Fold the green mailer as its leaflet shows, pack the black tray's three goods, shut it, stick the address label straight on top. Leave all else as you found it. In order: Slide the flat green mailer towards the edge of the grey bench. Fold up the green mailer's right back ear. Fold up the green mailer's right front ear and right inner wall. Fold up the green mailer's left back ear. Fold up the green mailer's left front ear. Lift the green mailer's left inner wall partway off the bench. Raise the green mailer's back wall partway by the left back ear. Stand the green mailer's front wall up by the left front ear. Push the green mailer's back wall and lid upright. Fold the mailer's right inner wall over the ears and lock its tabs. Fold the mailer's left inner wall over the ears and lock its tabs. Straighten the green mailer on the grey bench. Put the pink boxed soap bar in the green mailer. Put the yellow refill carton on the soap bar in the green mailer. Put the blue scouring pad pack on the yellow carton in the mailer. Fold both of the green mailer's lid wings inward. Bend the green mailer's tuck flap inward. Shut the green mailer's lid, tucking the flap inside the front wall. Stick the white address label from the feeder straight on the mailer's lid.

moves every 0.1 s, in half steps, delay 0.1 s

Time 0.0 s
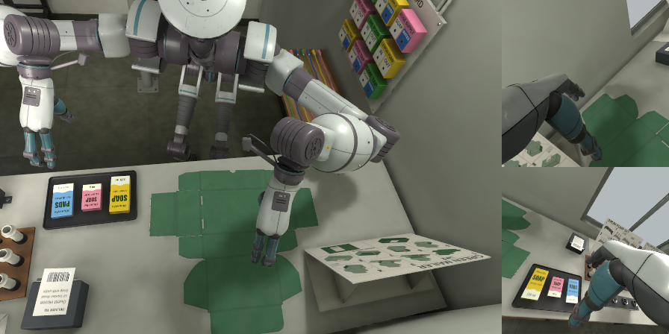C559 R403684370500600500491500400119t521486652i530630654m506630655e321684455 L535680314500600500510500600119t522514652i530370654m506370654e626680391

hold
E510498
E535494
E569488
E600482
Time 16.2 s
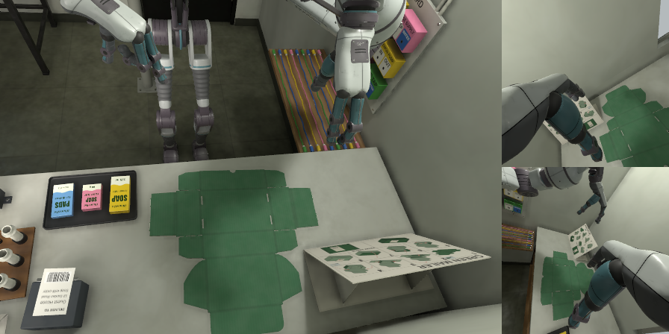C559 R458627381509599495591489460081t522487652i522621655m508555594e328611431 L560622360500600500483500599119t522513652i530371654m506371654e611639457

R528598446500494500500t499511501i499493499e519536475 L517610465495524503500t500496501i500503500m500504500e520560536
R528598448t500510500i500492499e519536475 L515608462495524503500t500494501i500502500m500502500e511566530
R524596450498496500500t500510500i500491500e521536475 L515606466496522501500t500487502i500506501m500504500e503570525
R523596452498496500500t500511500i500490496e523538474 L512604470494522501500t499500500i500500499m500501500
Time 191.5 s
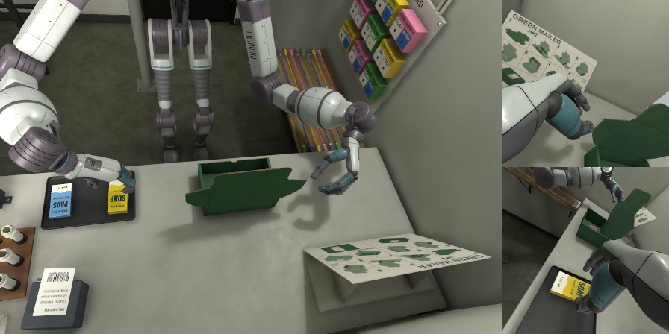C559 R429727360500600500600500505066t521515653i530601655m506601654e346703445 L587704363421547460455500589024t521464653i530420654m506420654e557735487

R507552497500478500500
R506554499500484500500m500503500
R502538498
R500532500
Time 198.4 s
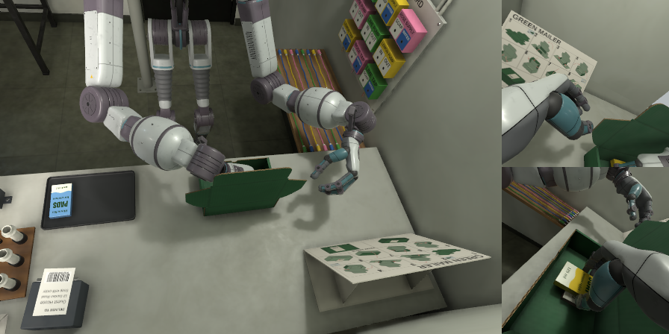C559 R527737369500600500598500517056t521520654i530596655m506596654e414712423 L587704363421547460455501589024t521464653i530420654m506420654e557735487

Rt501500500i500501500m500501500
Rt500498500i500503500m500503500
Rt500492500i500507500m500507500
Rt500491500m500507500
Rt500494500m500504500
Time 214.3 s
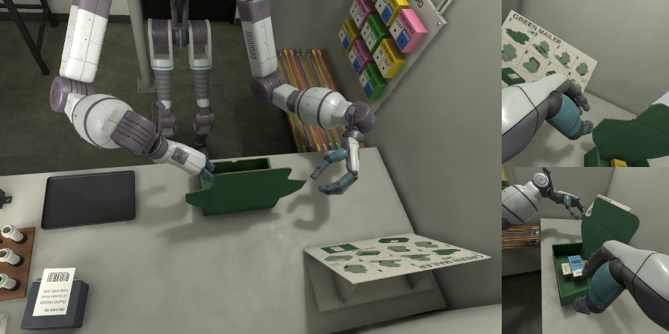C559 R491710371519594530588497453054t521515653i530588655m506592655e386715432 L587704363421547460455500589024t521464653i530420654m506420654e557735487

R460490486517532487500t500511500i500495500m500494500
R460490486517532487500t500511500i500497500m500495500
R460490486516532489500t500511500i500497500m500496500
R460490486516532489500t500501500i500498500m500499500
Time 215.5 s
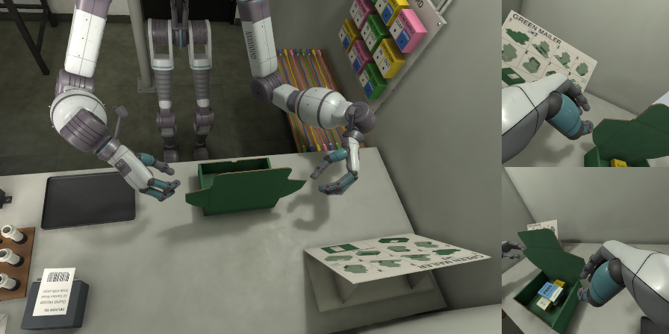C559 R475704355570568523534497406024t522535653i530579654m506580654e379728452 L587704363421547460455500589024t521464653i530420654m506420654e557735487

R497500465503534482500
R497500463503534482500e545532533
R497500463504534480500
R499500463506534481500
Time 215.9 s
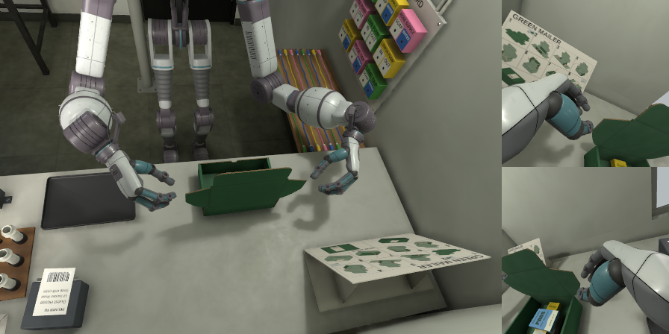C559 R474703347583556507509498400024t522536653i530580654m506580655e386734458 L587704363421547460455500589024t521464653i530420654m506420654e557735487

R500498467503530482500
R500500480502520488500
hold
hold
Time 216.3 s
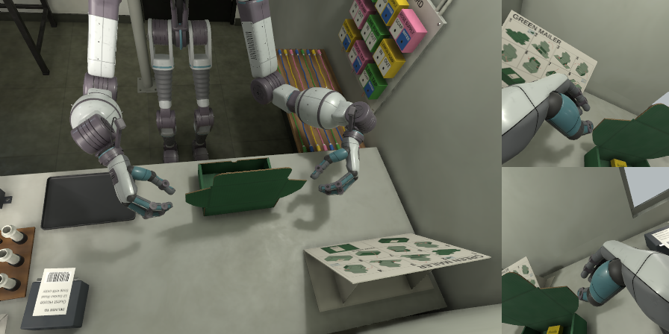C559 R474702340588546493491501400024t522536653i530580654m506580655e395739463 L587704363421547460455500589024t521464653i530420654m506420654e557735487

hold
R534500502500494502500t500502500i500499500m500497499 L467500494502506500500t500499500i500501500m500501500
R564500506500488502500t500504500i500496500m500496499 L435500488502512500500t500496500i500504500m500504500e510502512
R568500507500490500500t500508498i500496499e508492479 L432500485500510500500t501493499i500504499m500502499e509504516
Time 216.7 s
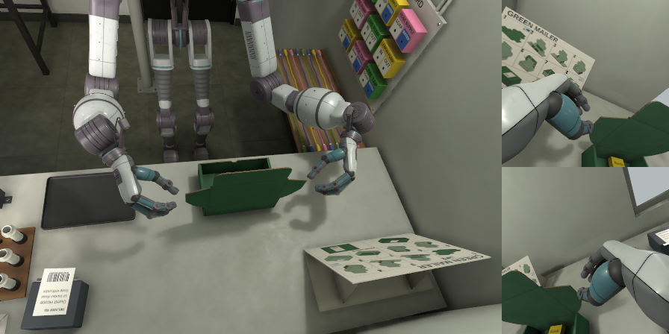C559 R479702341588547495494501400022t522537653i530580654m506579654e397739463 L582704362420547462457500590023t521464653i530421654m506420654e556735486

R553502510500494500500t500501500i500500501m500499500e487490485 L449502490500506500500t500501500i499500500m500501500e493506507
R529498508t500499500i500501500m500501500e485492491 L470500496t500500501i500501500m500501500
Rt501510497i500493498m500497499 L488498500t500491497i500506498m500503499
Rt502522493i500485495m500493498 L498500500t500501500i500500501m500501500
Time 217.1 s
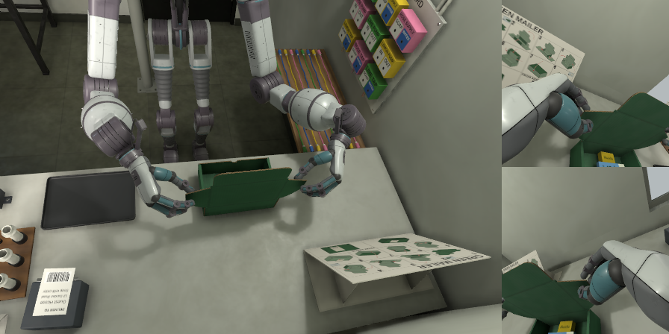C559 R488702342588547499498501400017t522540653i530578654m506577654e397737459 L573704361419547466461500592018t522461653i530423654m506423654e556736488

Rt499498501i500501501m500500501 Lt500500501i500501501m500502501
R502500500t499489503m500499501 Lt499501502i500501501m500503501
Rt500496502i500502501 Lt500498501i500505500m500504500
Rt502516495i500489496m500494498 Lt500495500i500505500m500505500
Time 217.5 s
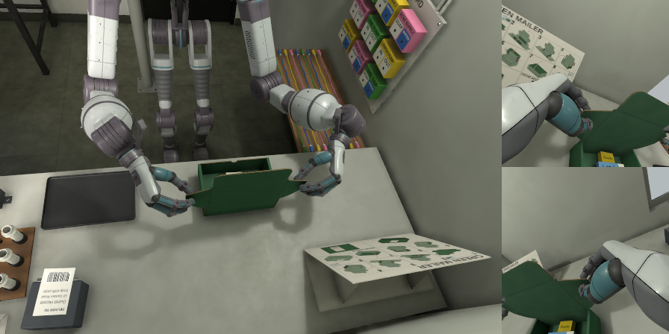C559 R488702343588547499498501400013t521542653i530576655m506574654e396737459 L573704361419547466461500592012t521459653i530426655m506426655e556736488

Rt504532488i499480492m501490496 Lt500495500i500505500m500505500
Rt499495502i500501502m500499501 Lt500495500i500505500m500505500
Rt500500501i500501501m500499500 Lt500495500i500506500m500506500
Rt501513495i500493497m500495498 Lt500495500m500501500
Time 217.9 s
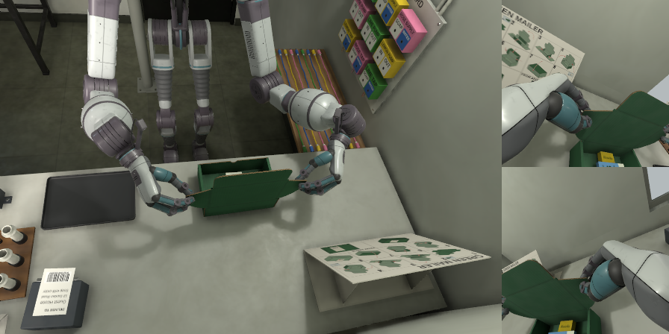C559 R488702343588547499498500400002t522549652i529570654m506571654e396737459 L573704361419547466461500592001t521453654i530432655m506431655e556736488

Rt504529487i500483492m501491495 Lt501487496i500508497m500504498
Rt504528487 Lt503474489i499515492m501508495
Rt504527487i499483493m500489495 Lt504465482i499522488m501512493
Lt504466483
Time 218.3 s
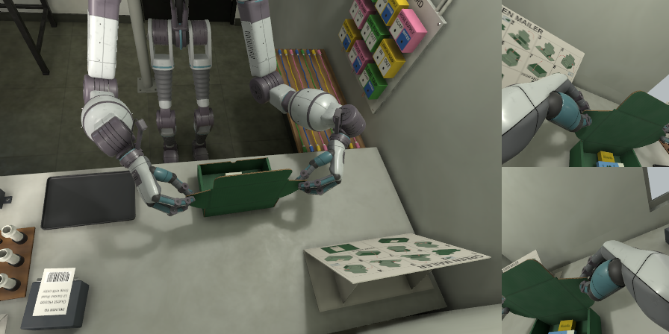C559 R488702343588547499498501400000t522552651i531568653m507571653e396737459 L573704361419547466461500592000t522451653i530434654m506432654e556736488

L502500500i500523489m501513494
Rt504527487
R500500502500502500500 L502500502500498500500
R503502515500512500500 L492500513500488500500e498514532
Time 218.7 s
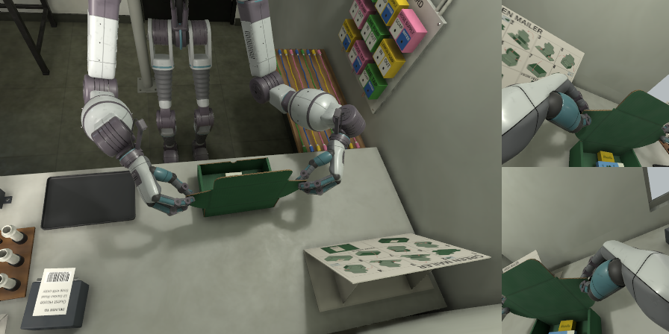C559 R488702343588547499498500400000t522551651i529568653m505570653e397737459 L573704361419547466461500592000t521450653i528434654m507433654e556736488

R509502530500522500500e513522541 L483500523500476500500e496524562
R512502543500530500500e509524551 L476502532500470500500e490530575
R516502544500536500500e521526553 L471502533500466500500e480530576
R523502541500536500500e537526552 L466502530500464502500e470528572
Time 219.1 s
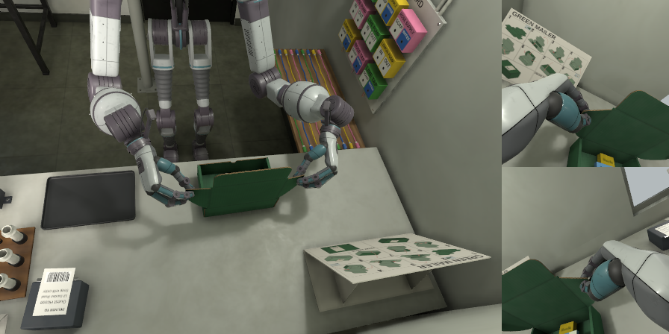C559 R488702348586547482480500402000t521552651i529568653m505570653e398741466 L571704365427548452445500583000t521450652i529434654m507433654e555740499

R529502538500536498500e548522548 L461502525500464502500e462526562
R534502537500536498500e555518543 L457502520500464500500e452522550
R536502535500536500500e560514536 L454502518500464500500t504466484i500524489m500510495e444520538
R537502529502534500500t504528487i500482492m501493497e560510526 L453504511500466502500e442518528
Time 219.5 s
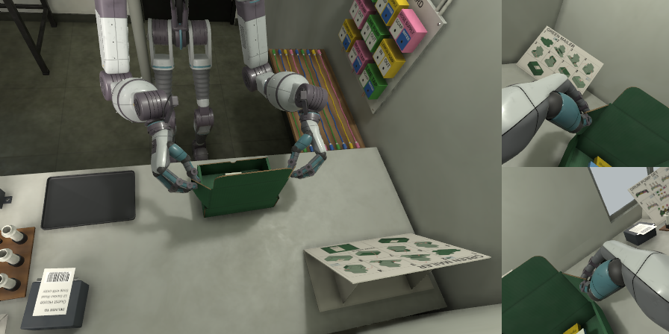C559 R492702355578547459454500411000t522551651i529569653m505568652e406745477 L565704371443548433424500564000t522451653i528433654m507435653e548745512

R540502524502532500500e554504514 L454504508500470502500i500524489m500508496e442514517
R541502518500530500500e546500503 L455502502500472500500e448510508
R542502516500526500500e540496491 L456502498500474500500e455508502
R542504512502522500500e532494480 L456504494500478500500e462506497
